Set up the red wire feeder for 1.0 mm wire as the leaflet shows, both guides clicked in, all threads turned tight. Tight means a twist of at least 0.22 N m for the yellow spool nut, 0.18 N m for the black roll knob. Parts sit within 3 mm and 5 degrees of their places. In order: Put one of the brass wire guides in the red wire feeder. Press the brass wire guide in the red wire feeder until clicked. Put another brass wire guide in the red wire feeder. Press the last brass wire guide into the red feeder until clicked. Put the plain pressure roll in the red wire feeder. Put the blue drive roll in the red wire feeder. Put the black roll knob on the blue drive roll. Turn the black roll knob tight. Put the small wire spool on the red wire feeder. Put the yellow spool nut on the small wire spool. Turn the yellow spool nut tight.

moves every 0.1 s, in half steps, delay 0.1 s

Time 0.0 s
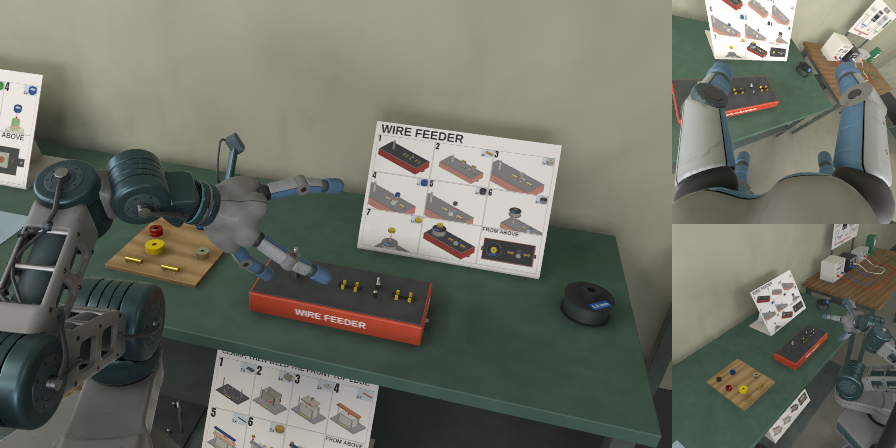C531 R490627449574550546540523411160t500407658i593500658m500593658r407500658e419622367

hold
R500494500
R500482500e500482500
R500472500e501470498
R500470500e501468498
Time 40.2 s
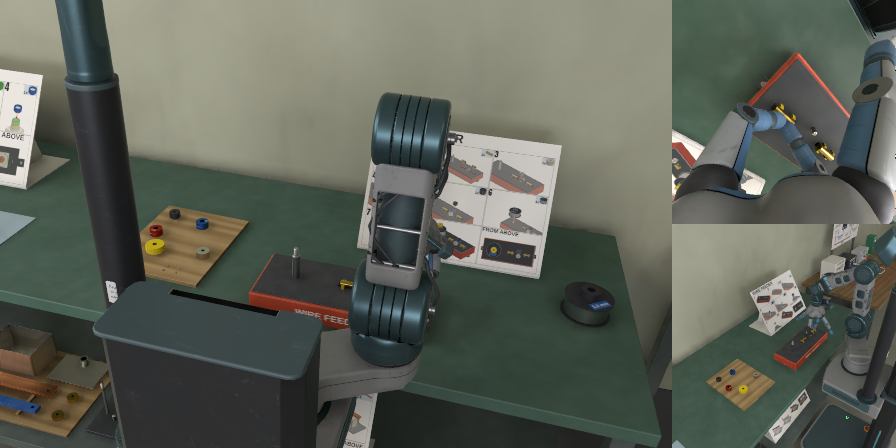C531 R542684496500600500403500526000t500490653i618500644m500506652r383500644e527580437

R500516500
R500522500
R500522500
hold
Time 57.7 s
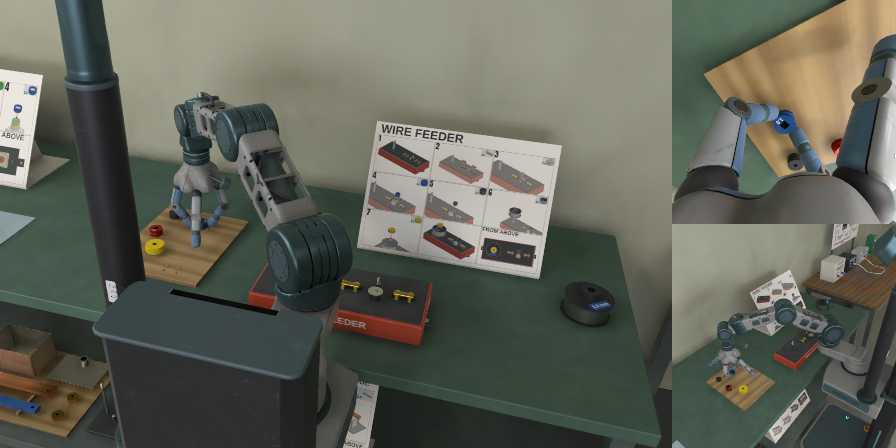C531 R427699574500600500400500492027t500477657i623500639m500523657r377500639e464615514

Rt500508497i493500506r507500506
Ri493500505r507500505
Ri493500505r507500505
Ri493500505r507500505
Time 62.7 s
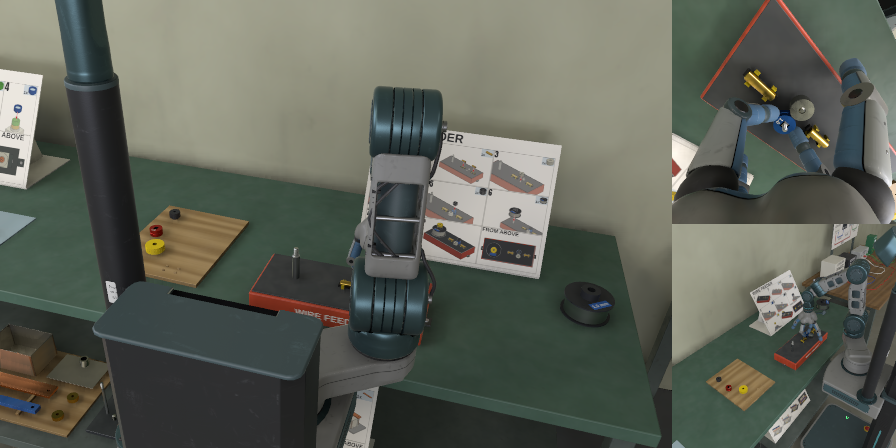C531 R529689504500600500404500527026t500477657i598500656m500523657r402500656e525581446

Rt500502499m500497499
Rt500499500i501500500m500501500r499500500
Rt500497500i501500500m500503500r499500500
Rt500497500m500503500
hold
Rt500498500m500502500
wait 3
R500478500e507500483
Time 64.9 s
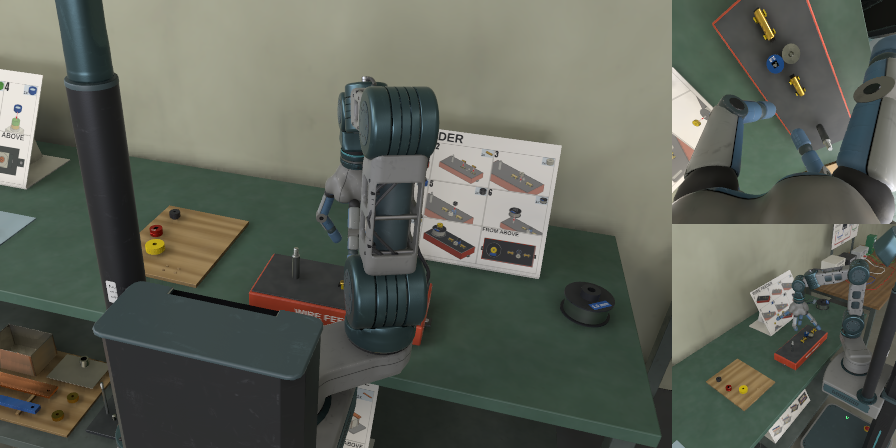C531 R515668513501600500400501501037t500472657i624500638m500528657r376500638e523580445

Rt500490503i496500503m500510503r504500503
Rt500471506i487500510m500531506r513500510
Rt500453504i477500516m500552503r523500516
Rt500446497i474500516m500554498r526500516
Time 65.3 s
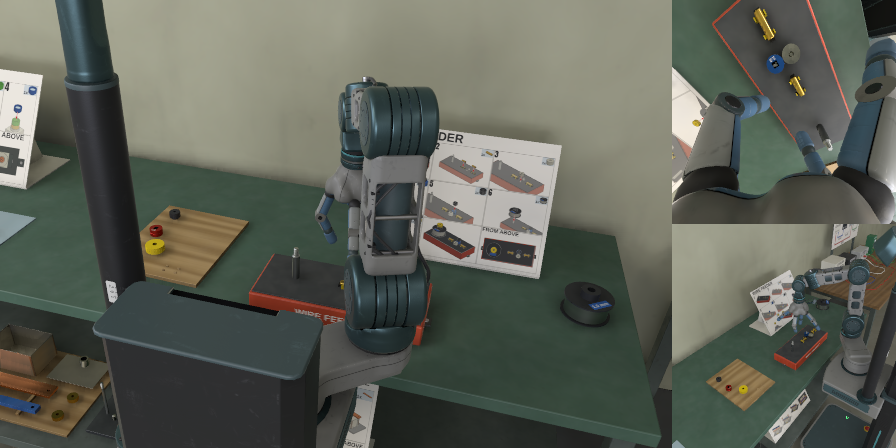C531 R515668513500600500400500501089t500445663i613500647m500553663r387500646e523580445

Rm500540494r520500511
Rt500480495
hold
hold
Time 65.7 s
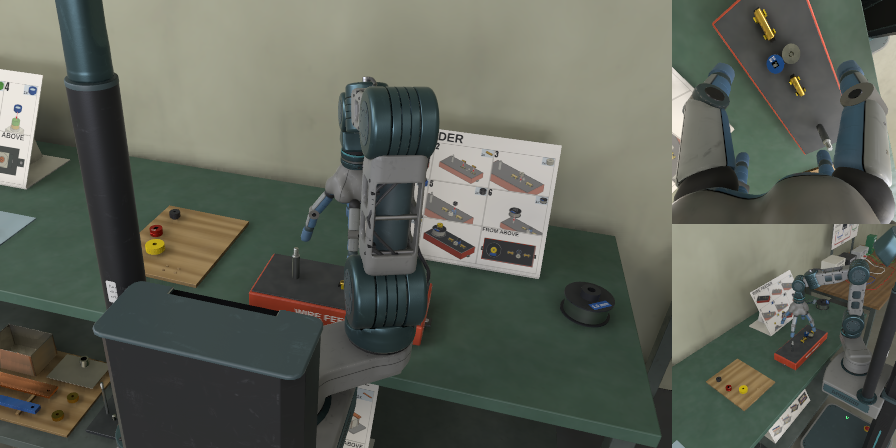C531 R515668513500600500400500501160t500407658i595500657m500592658r406500657e523580445

R480496514500498500500t500506499i493500500m500495499r507500500
R457490528500494500500t500512500i487500500m500488500r512500500
R432494547500492500500i488500500m500488500r512500500
R419500554500492500500t500511500i489500500m500488500r511500500
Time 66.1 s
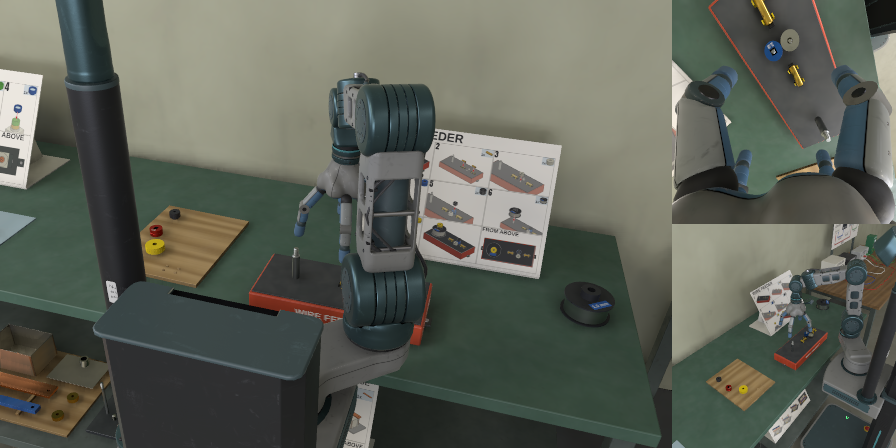C531 R507667518501600500400501498147t500417658i584500658m500583658r416500658e520580451

R410506560499492502500t500511500i489500500m500489500r511500500
R408510561501492503500t500511500i489500500m500489500r511500500
R408514561502492501500t500511500i489500500m500489500r511500500
R408516559502492501500t500511500i489500500m500489500r511500500
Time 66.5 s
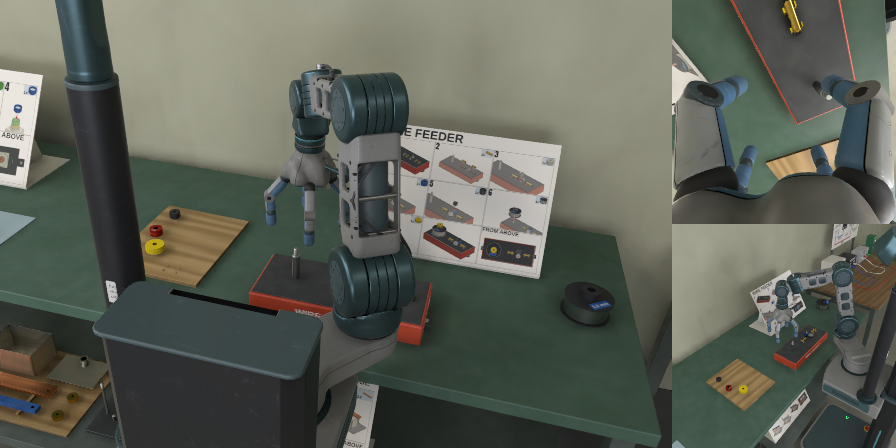C531 R488668531500600500400500492122t500430658i572500658m500571658r429500658e511582467

R408518561500492500500t500511500i489500500m500489500r511500500
R408518561500490500500t500511500i489500500m500489500r511500500
R408520559502490501500t500511500i489500500m500489500r511500500
R410520560502492501500t500512500i488500500m500488500r512500500
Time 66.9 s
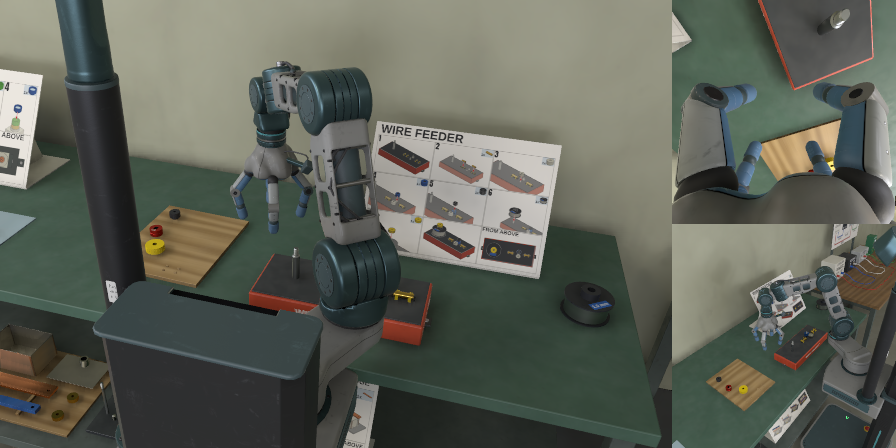C531 R468672544500600499401500486096t500443658i559500658m500558658r441500658e499587482

R410520560502492501500t500512500i488500500m500488500r512500500e439538564
R410522561502492501500t500512500i488500500m500488500r512500500
R410524560502490501500t500513500i488500500m500488500r512500500
R408522559502490501500t500513500i487500500m500487500r513500500
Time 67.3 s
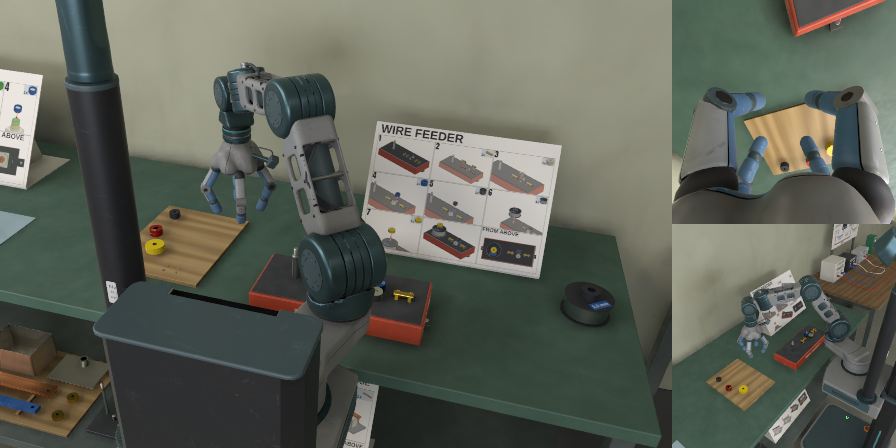C531 R449677556500600499402500480067t500458658i546500658m500544658r455500658e484596497

R408524559502492501500t500512500i487500500m500487500r513500500
R410524560504492501500t500506500i488500500m500489500r512500500
R410524560504492501500t500504500i494500500m500494500r506500500
R410524560502490501500t500503499i498500499m500498499r502500499
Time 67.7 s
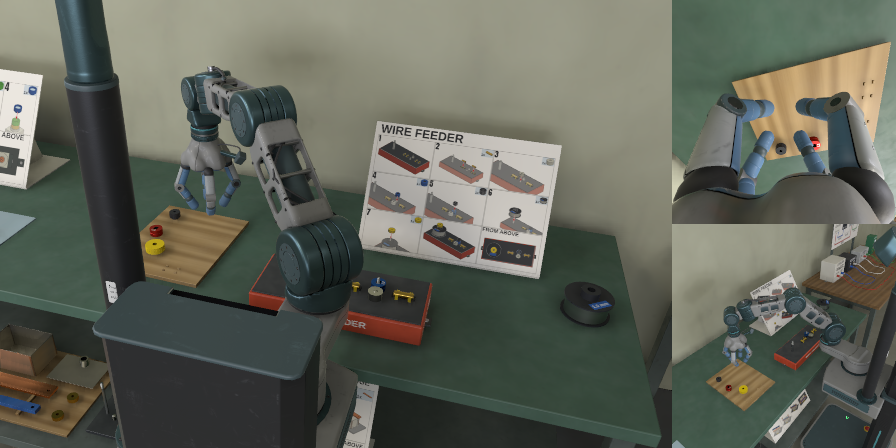C531 R430682569500600499404500474043t500469658i532500658m500531658r468500658e468607509

R412524560502490501500t500501500i498500500m500498500r502500500
R418524556502492501500i498500500
R433520545502494501500r502500500
R452514531
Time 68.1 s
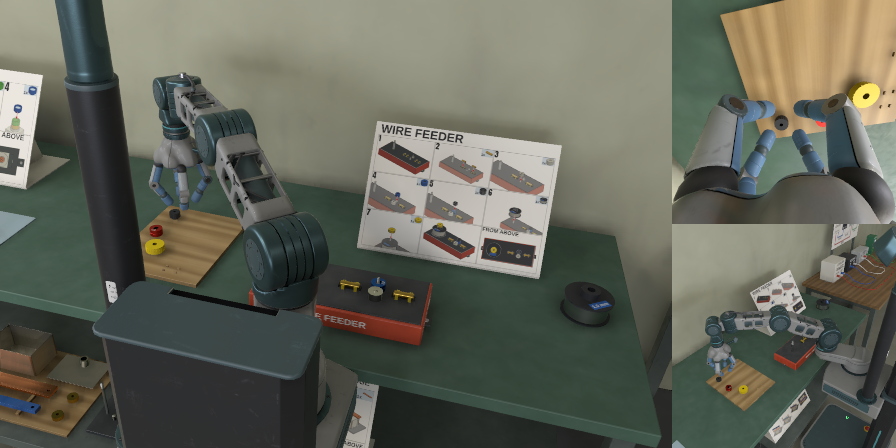C531 R413687580500600499405500468040t500470658i530500658m500530658r470500658e450623519

R476506518
R491502507
R499500504502500501500
hold
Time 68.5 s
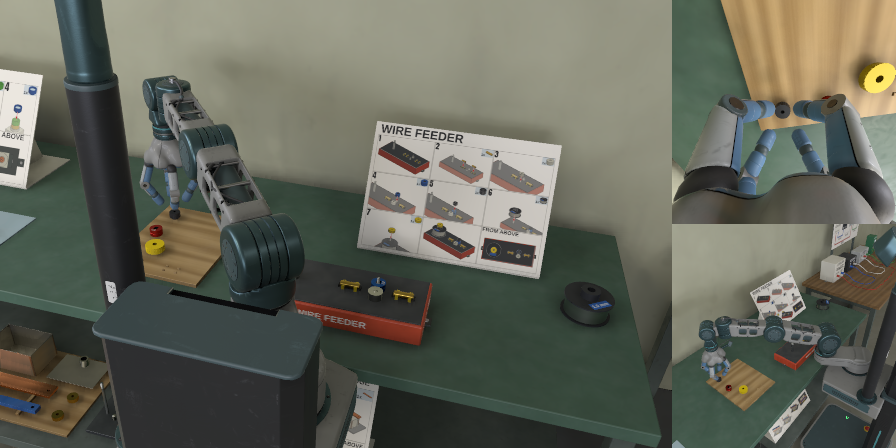C531 R410688582500600500406500467040t500470658i530500658m500529658r470500658e445628520

hold
hold
R499514502
R499532504
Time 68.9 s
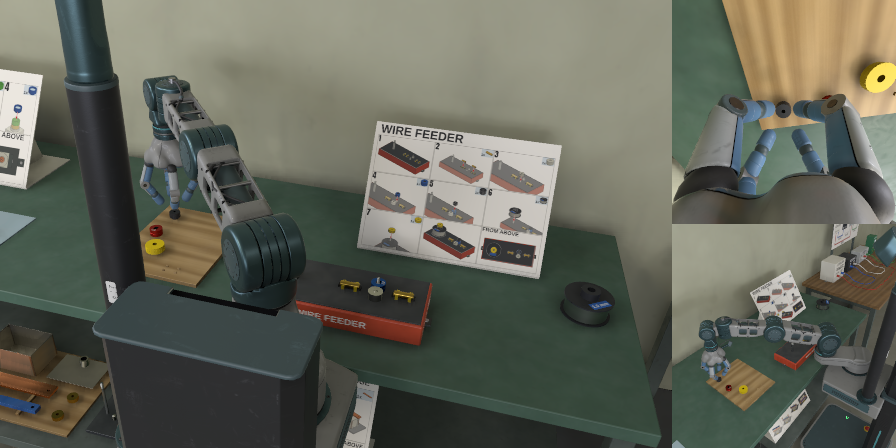C531 R410688582500600500406500467040t500470658i530500658m500529658r470500658e445628520

R499542504
R499538502
R500528500
R501520498
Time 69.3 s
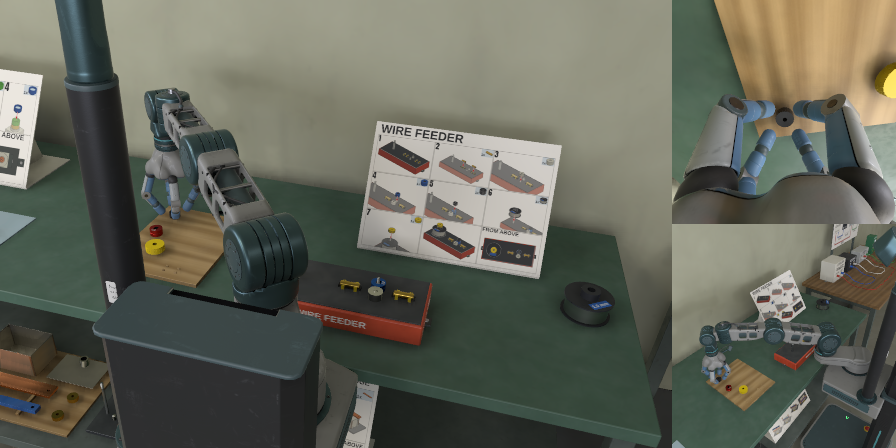C531 R409697583500600500406500467040t500470658i530500658m500529658r470500658e445631520

R500510500
hold
hold
R500500500t500507500i494500500m500493500r506500500
